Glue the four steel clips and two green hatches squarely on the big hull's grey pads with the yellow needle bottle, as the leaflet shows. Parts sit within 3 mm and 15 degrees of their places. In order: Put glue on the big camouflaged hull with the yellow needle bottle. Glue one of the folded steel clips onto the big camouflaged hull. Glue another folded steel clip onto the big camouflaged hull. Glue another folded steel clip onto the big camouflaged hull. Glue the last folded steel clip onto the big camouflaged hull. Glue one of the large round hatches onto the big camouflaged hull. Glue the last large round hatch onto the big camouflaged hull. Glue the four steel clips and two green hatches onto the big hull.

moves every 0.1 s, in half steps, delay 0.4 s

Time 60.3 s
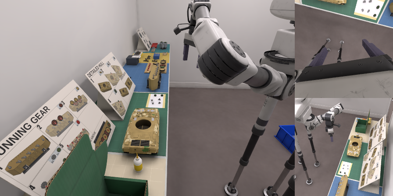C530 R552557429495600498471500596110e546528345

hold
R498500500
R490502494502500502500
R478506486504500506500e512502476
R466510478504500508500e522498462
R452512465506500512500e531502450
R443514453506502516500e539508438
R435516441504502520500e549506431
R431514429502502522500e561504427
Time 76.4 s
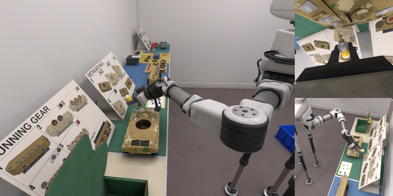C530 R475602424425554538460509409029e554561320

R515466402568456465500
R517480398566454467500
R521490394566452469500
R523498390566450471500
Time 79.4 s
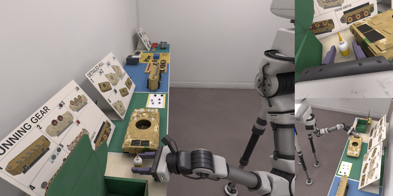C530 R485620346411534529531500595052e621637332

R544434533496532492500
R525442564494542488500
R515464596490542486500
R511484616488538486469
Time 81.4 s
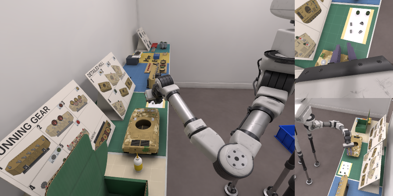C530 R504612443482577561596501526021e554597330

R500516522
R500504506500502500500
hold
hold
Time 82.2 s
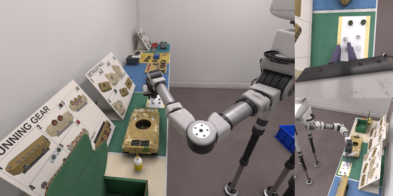C530 R505620461493583555599500512021e542593346

R500514500
R500506500
hold
hold
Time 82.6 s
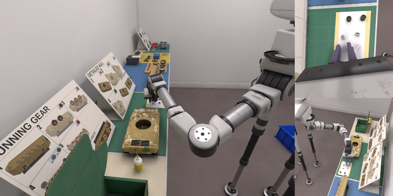C530 R506626460494583555599500511021e544596345

R500498500500500500479
hold
R500500500
hold
hold
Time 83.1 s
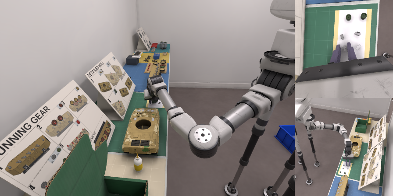C530 R506627460494583555599500511021e544596345

hold
hold
hold
R498480496
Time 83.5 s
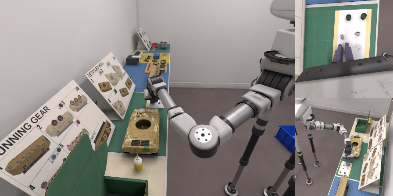C530 R506626460494583555599500511009e544596345

R496458488
R489444456498504500500
R481442422498508500500e517478454
R477446398500514500500e529484442
R477454390500518502500e533486442
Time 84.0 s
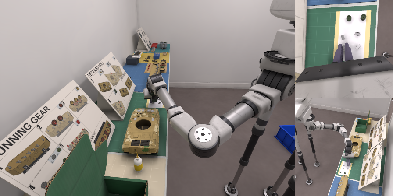C530 R506622459494583555599500511008e543594344

R477464384500518500500e537490444
R477474382500514500500
R479482382500512498500
R481486388498508498500
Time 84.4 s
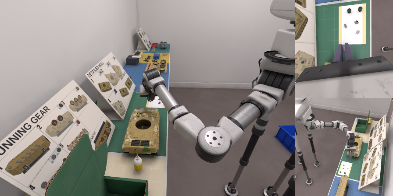C530 R501610438498583555600501501008e549590333

R485492412498506498500
R489496442
R494498472
hold
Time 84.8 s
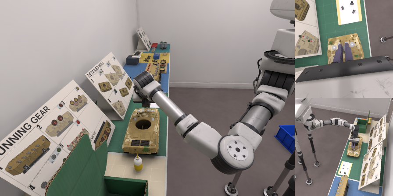C530 R497605413504583556600501493008e557588322

R500500500
hold
R502502500
R514502492
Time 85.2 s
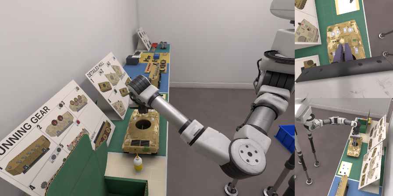C530 R495605405505583555600500491008e559587320

R530506484
R540514480
R542522481
R526524486
R508522494
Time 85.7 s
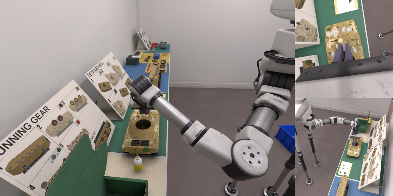C530 R498605403505583555600500491008e562588318

hold
R500504500500500500510
R500500500500500500507
hold
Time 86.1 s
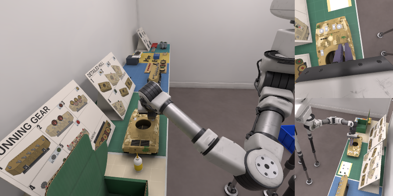C530 R504610400505583555600500491008e568593315

hold
hold
hold
hold
hold
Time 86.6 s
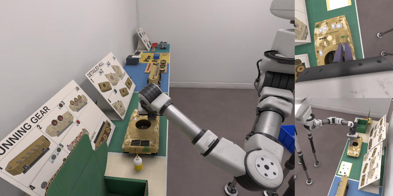C530 R504611400505583555600500491013e568593315

R500482504
R500466514500498500506
R497474546500490500500
R495494582500482500500e466500528
R497510606500480500500
R499518618502484502500
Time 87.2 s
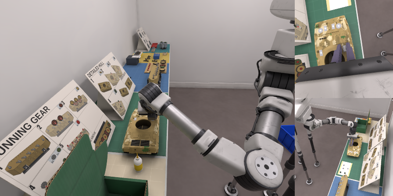C530 R504608401505583555600500491015e567591315

R503522622502488502500
R503524622500490502500
R503526622500490500500
R503528620502490500500e451508577
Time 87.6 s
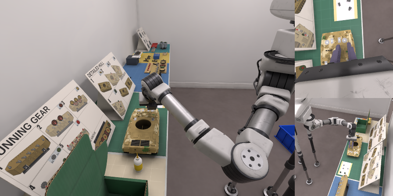C530 R504607420498583555600500503021e557591323

R501532616504488502500e459514578
R501532608504488502500e465512576
R499528584502492500500
R499520556502494500500
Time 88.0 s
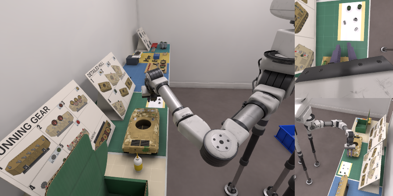C530 R504613447494583555599500511021e545590338

R500510528
hold
hold
hold
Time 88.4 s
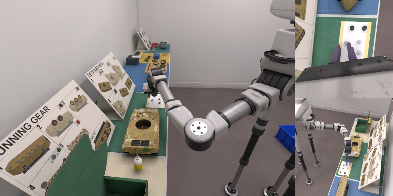C530 R504618466490582556598500518021e540592350

R502516498
R504530498
R502532498
R500524500
